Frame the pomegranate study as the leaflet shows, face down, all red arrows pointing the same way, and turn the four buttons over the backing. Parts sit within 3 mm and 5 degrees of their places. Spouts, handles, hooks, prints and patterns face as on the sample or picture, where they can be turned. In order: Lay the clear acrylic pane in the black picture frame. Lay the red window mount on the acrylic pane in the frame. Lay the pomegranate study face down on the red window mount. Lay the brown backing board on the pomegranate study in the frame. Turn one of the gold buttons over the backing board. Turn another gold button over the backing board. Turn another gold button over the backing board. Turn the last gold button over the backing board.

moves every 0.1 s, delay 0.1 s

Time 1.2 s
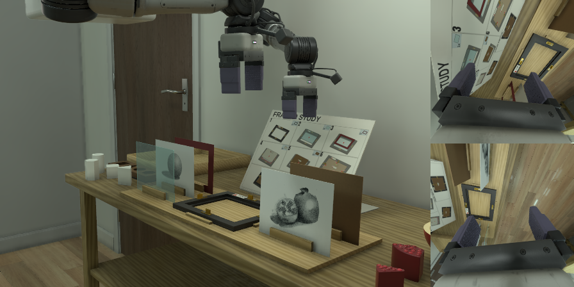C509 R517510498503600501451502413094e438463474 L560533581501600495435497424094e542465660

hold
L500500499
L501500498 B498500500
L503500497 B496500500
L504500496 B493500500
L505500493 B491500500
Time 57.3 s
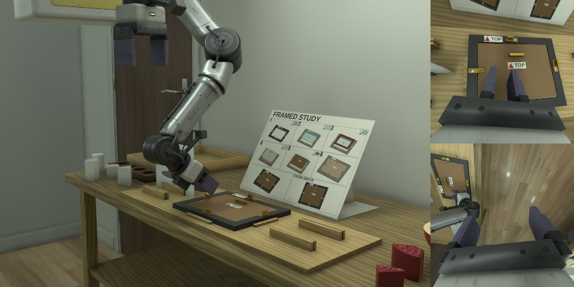C509 R467497492503600501451502413094e387457472 L501577557573562529537500407023e507487580

L502500474500541500500e510506517
L501500475500541500500e513506523
L500500474499542500500e515504526
L500500474499541500500e518503528
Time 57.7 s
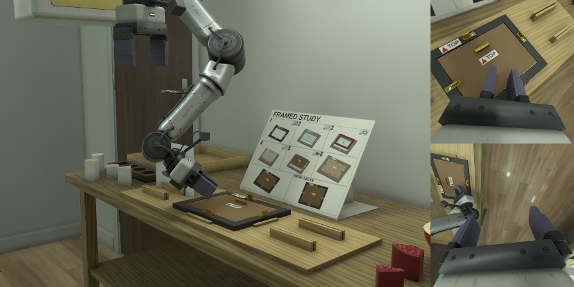C509 R467497492503600501451502413094e387457472 L501577546577562484479501402023e512489587

L500502475499540500500e518502528
L500504478500537500500e515501525
L500509484500527500500e507501515
L500514491499515500500
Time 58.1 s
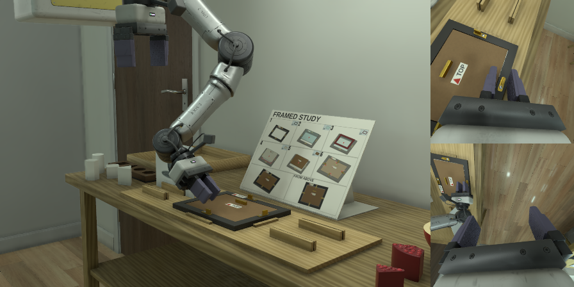C509 R467497492503600501451502413094e387457472 L501578536557562446431501428023e517489596

L499515496499507501500
L500511499
hold
hold
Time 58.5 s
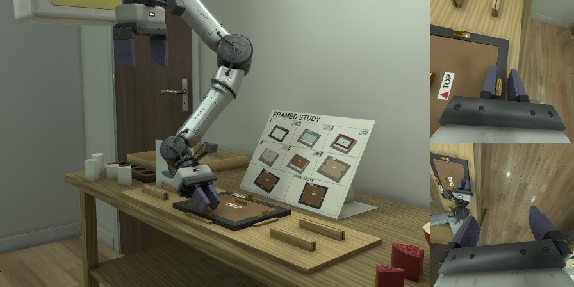C509 R467497492503600501451502413094e387457472 L501583535551561440424500435023e515491597

L500500500
hold
L500500500500499500477
L500500500
L500500500500500500500
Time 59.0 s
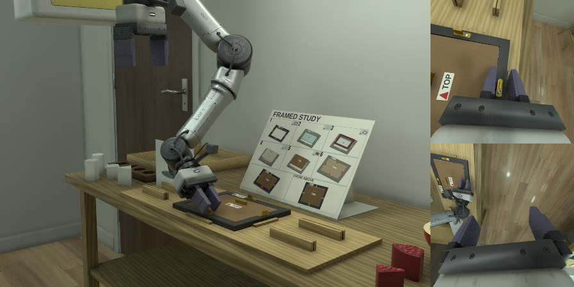C509 R467497492503600501451502413094e387457472 L501583535552561441425500434019e515491597

hold
hold
hold
L500500500500499500500
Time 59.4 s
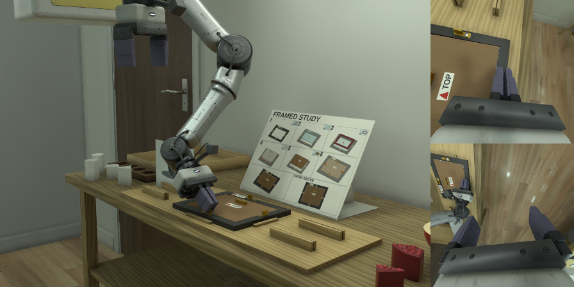C509 R467497492503600501451502413094e387457472 L501583535552562440425500434003e515491597

L501500501500494500500
L502500502500487500500
L503500505500477500500
L504500507500468500500
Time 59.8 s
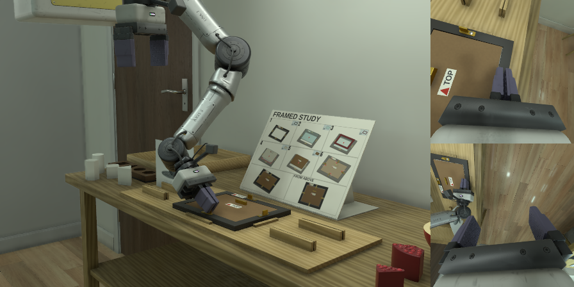C509 R467497492503600501451502413094e387457472 L502583536561562450437500422003e512494596

L504500509500462500500
L504500510500459500500e474515490
L502500511500459500500e472513488
L501500511500459500500e472511487
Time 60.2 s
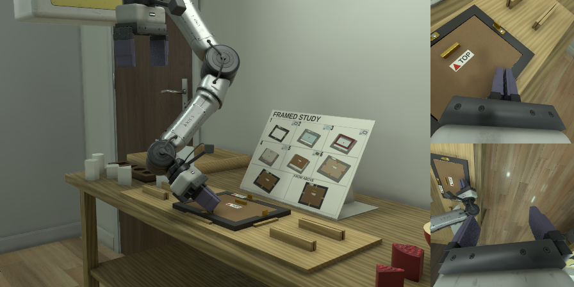C509 R467497491503600501451502413094e387457472 L503583539578562489487500401003e502500593

L499500511500459500500
L498500511500459500500
L496500511500460500500
L496500509500463500500
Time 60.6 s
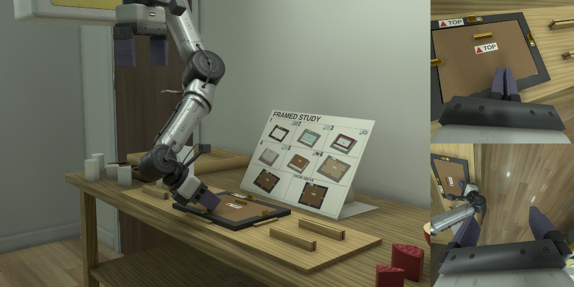C509 R467497491503600501451502413094e387457472 L502583543571562534544500410003e491503587

L496500507500472500500
L497500505500481500517
L498500503500491500500
hold
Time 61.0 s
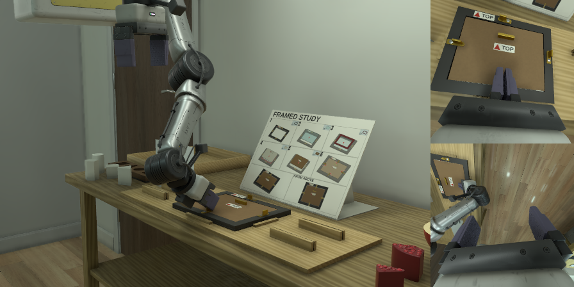C509 R467497491503600501451502413094e387457472 L501583545558561553568499426006e485503583

hold
hold
L501500499
hold
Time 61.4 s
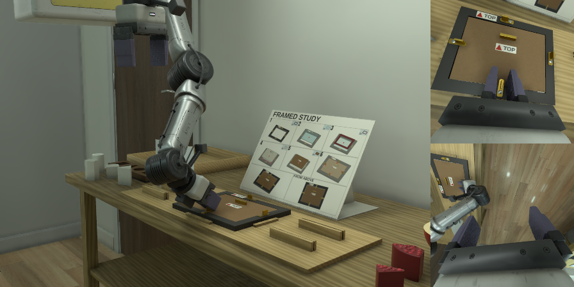C509 R467497492503600501451502413094e387457472 L501583545558562553568500427020e485503583

hold
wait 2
L500495500
L502490500500501501500
L509486503499507501500
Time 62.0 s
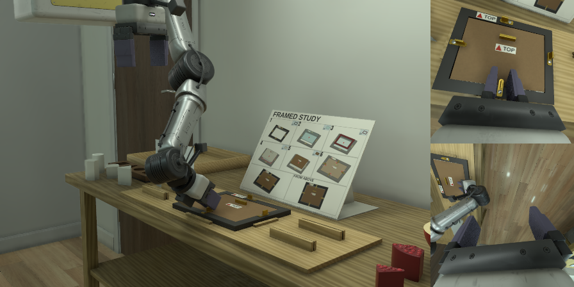C509 R467497492503600501451502413094e387457472 L501581545558562553568500426020e487502584

L516485507499515502500
L525490512498525504500
L531496514497533506500e552487538
L533500516498538507500e553482540
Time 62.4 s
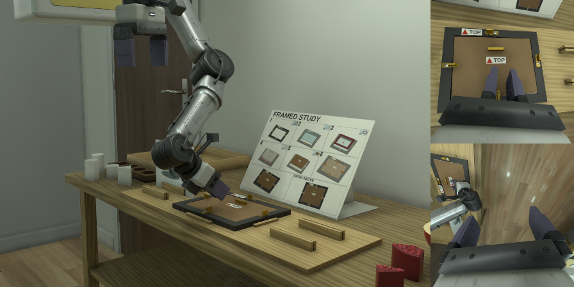C509 R467497492503600501451502413094e387457472 L510577549568567530540500408020e505500597

L530501517499540508500e549478540
L526502518500541508500e545475541
L523501519500541508500e540471540
L519501521501541508500e536470539
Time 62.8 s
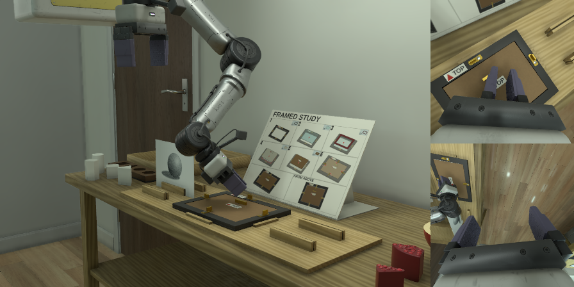C509 R467497492503600501451502413094e387457472 L522578557566574489483501402020e524489614

L516501523503541508500
L512503523504537507500
L509505522503533506500
L506510516502524504500
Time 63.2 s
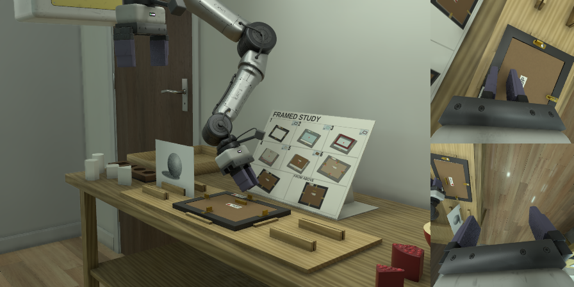C509 R467497492503600501451502413094e387457472 L527579566544581462434501425020e535478628

L503514511502514503500
L501514503501506501500
L500511500
L500506500
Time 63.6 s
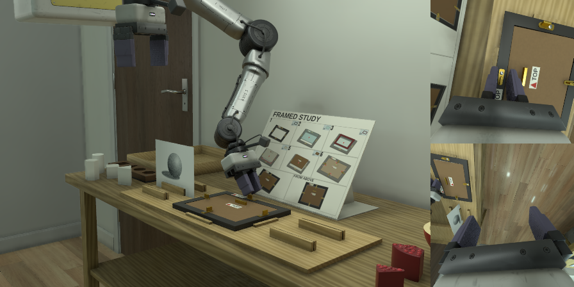C509 R467497492503600501451502413094e387457472 L528584569537583458425500434020e534479629

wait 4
L500500500500500500480
hold
hold
hold
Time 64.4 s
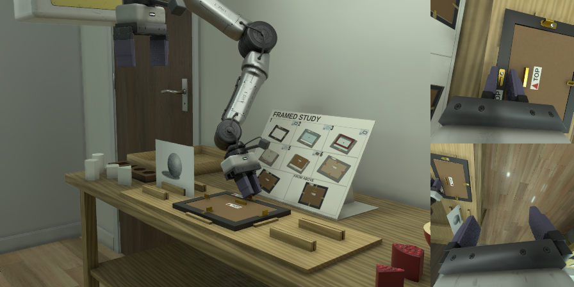C509 R467497492503600501451502413094e387457472 L528584569537583458425500434017e534479629

hold
hold
hold
hold
L500500500500497500500
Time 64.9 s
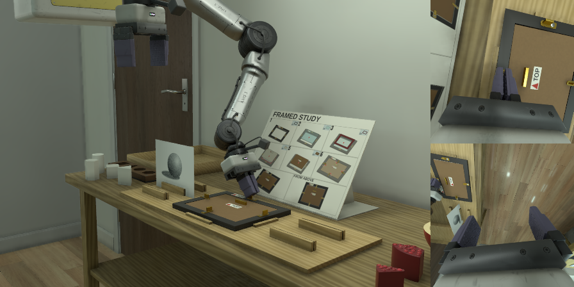C509 R467497492503600501451502413094e387457472 L528584569537583458425500434003e534479629

L500500500500491500500
L500500499500482500500
L501500499500472500500
L501500499500465500500e490512487
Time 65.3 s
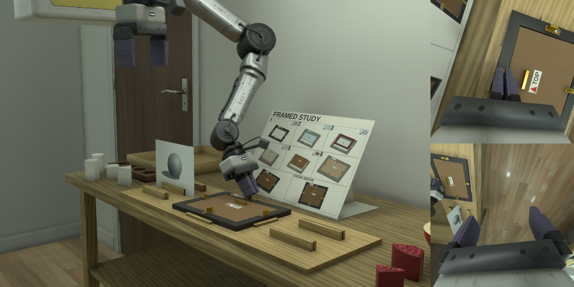C509 R467497492503600501451502413094e387457472 L528584569546583468442500418003e532482627

L501500499499461500500
L501500499499460500500
L501500499500460500500
L501500499500460500500
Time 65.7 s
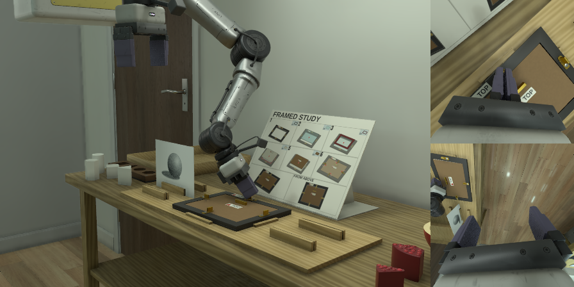C509 R467497492503600501451502413094e387457472 L528584569556583497494500400003e527488622

L502500500500459500500
L502500500499460500500e488510484
L502500500499462500500
L501500500500468500500
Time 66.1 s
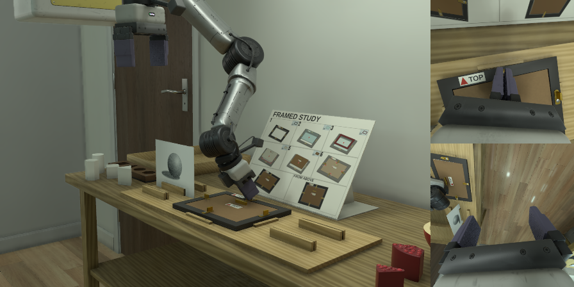C509 R467497491503600501451502413094e387457472 L528584568549583528549500413003e522492615

L501500500500476500500
L501500501500486500517
hold
L501500501
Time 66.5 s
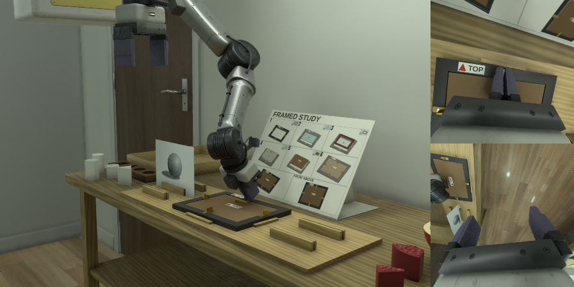C509 R467497491503600501451502413094e387457472 L528584568541583538568500427003e519494613

hold
hold
hold
hold
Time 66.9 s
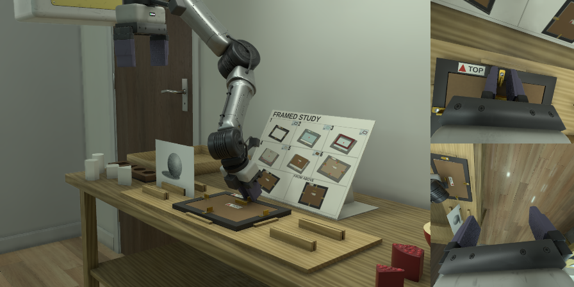C509 R467497492503600501451502413094e387457472 L528584568541583538568500427020e519494613

hold
L500495500
L501490499500501500500
L503485497500507499500
L505485494500515499500
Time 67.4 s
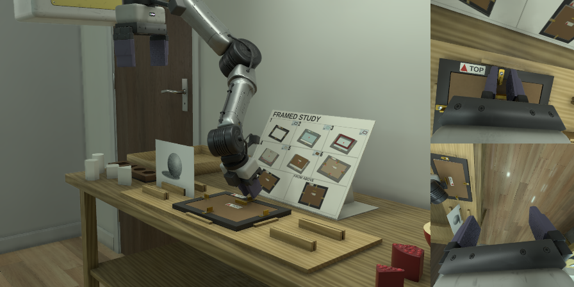C509 R467497492503600501451502413094e387457472 L528581568543583537565500424020e521492614

L508489489500526499500
L510495484501536499503
L510498480501540498500
L509500478500541498500e511487498
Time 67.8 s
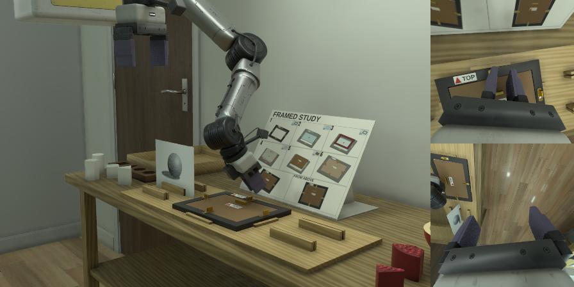C509 R467497492503600501451502413094e387457472 L532578562556582514525500403020e526488615

L509500476500541498500
L508500475500540498500
L506500473499540498500
L506500473499541498500
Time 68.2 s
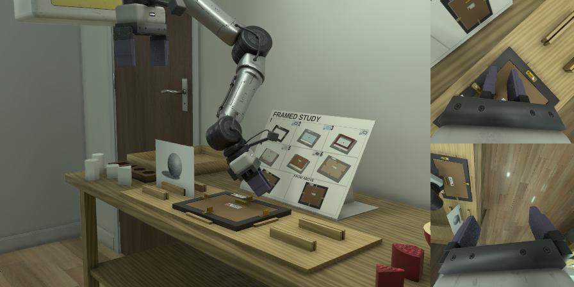C509 R467497492503600501451502413094e387457472 L535578551557580480466500406023e530483614

L505499474499541498500
L503499474499541499500
L499499475498541499500
L497499477498542499500
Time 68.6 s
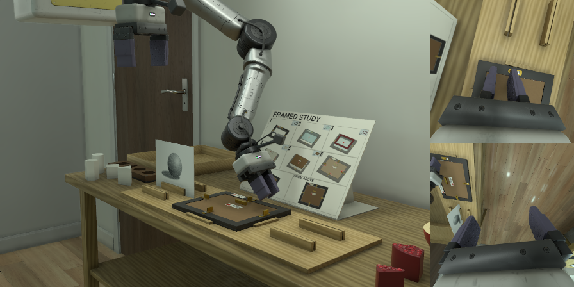C509 R467497492503600501451502413094e387457472 L537578540537578450419500441023e533478613

L495500481498542500500
L494499484499541500500
L493499488499541500500
L492500491499542501500
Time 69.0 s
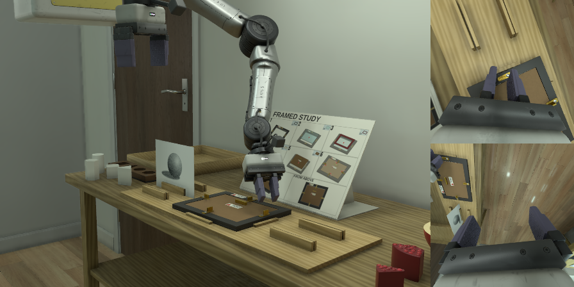C509 R467497492503600501451502413094e387457472 L535577533502577436400501497023e533477613

L492501497500542501500
L492501500500541500500
L494501501500539500500
L496504503500536501500
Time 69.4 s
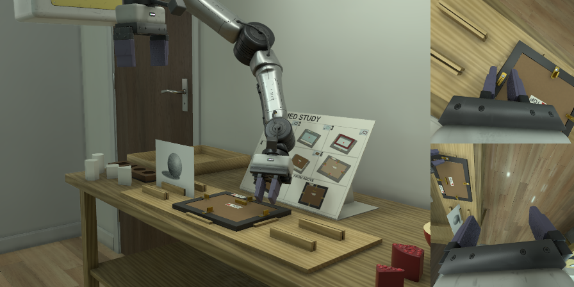C509 R467497492503600501451502413094e387457472 L532578532466577446415501553023e529483610

L497509503500527501500
L498514503500516501500
L499514501500507500500
L499511501
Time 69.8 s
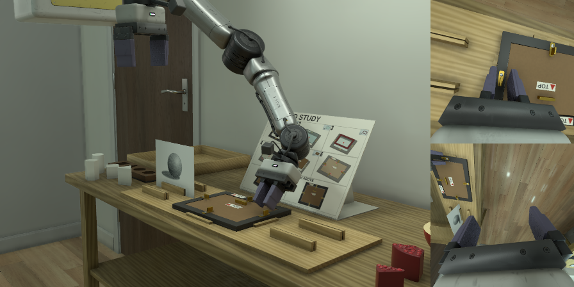C509 R467497492503600501451502413094e387457472 L531582534452576457433500574023e520489600

L500506500
hold
hold
hold
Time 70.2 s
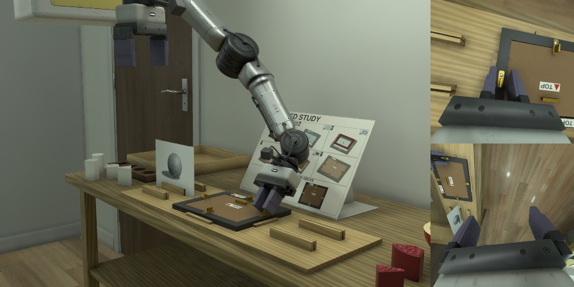C509 R467497492503600501451502413094e387457472 L531584534452576457433500574023e518490598

L500500500500500500477
hold
hold
hold
hold
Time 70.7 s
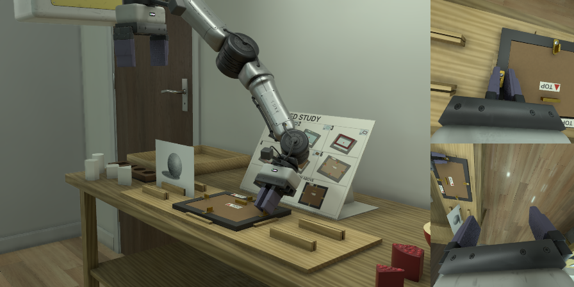C509 R467497492503600501451502413094e387457472 L531584534452576457433500574004e517490598

hold
L500500500500499500500
L500500500500494500500
L500500500500487500500
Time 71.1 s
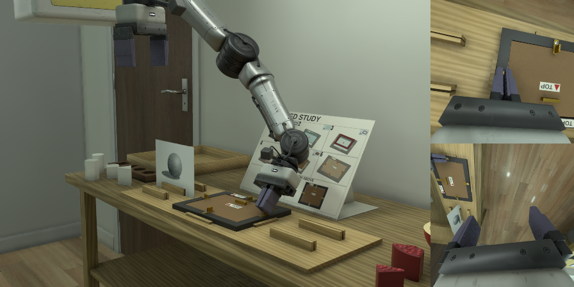C509 R467497492503600501451502413094e387457472 L531584533454576455431500572003e519490600

L500500500500477500500
L500500500500469500500
L499500500500463500500
L499500500500460500500
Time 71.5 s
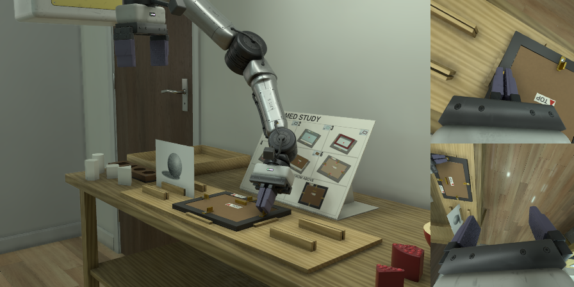C509 R467497492503600501451502413094e387457472 L531584534475577441408500539003e526487612

L499500499500460501500
L499500499500460501500e508489495
L499500499500460501500
L499500499500460500500
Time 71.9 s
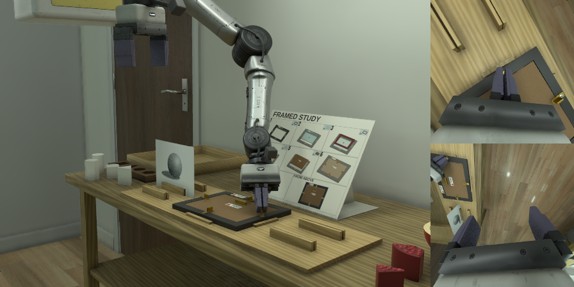C509 R467497492503600501451502413094e387457472 L531584534511577437402500483003e529484612

L499500499500461500500
L499500499500464500500
L499500499500472500500
L500500499500481500517
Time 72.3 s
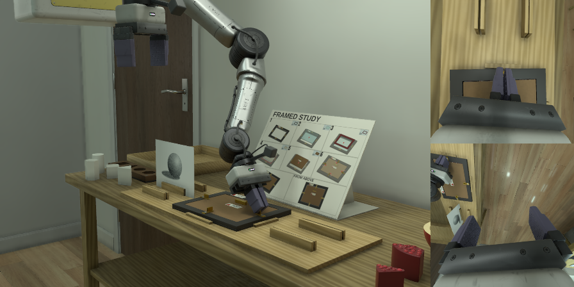C509 R467497492503600501451502413094e387457472 L531584534540577450421500438003e525487609

hold
L500500499500497500500
hold
hold
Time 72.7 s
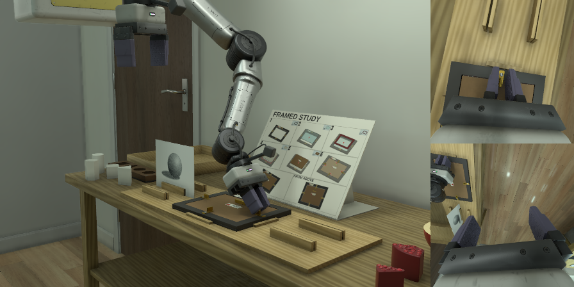C509 R467497492503600501451502413094e387457472 L531584534544577453427500432020e524488608

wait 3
L500496500
L500492500500500500506
L499485502
L496480504500500500525
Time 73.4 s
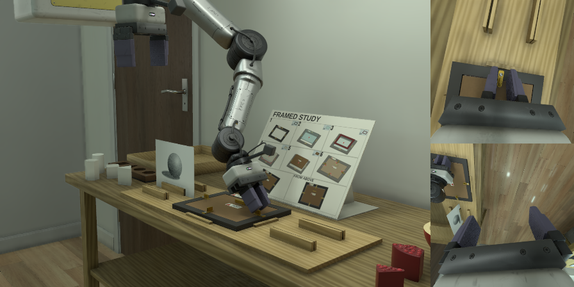C509 R467497492503600501451502413094e387457472 L531581534544577453427500432021e526486609

L493472508
L490466511500500500540
L488463514
L486463515500500500540
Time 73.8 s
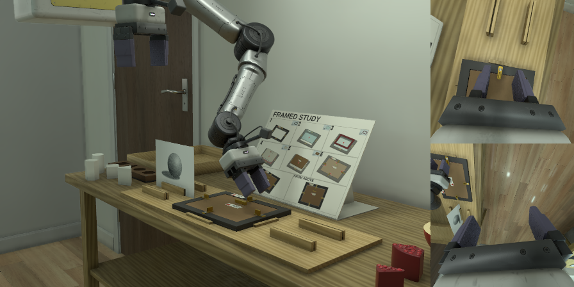C509 R467497492503600501451502413094e387457472 L527569537544577453427500432053e533479616

L486467514
L488472512500500500528
L492480509
L495488505
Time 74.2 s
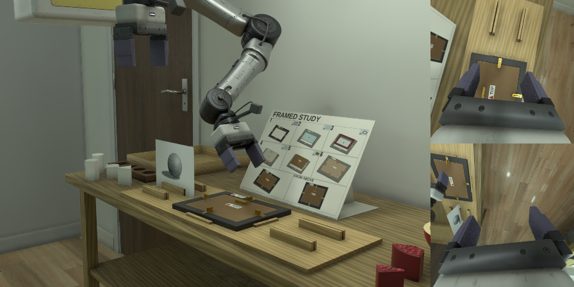C509 R467497492503600501451502413094e387457472 L522556543544577453427500432089e537474622

L498495502
L499498500
hold
hold
